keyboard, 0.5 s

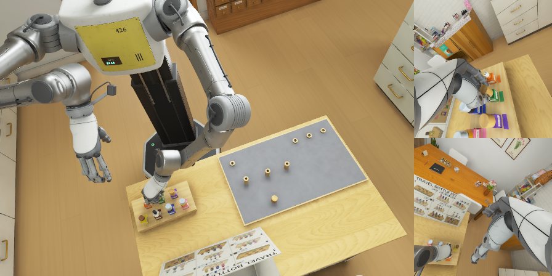R -375 706 369, 0 100 0, 5 0 -100, 104, tips 9 -10 133, 25 112 135, 7 113 135, -11 113 131. L -361 1156 412, 1 100 -2, 77 0 64, 15, tips 16 -34 134, 27 -68 135, 6 -64 134, -11 -45 61. Base. Camera 1253, -11 86 50, 99 13 0

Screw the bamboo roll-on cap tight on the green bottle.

L> d1 f1 e59 x15 thumb -1 3 1 index 0 -3 1 middle 0 -1 0 ring 0 -2 -1
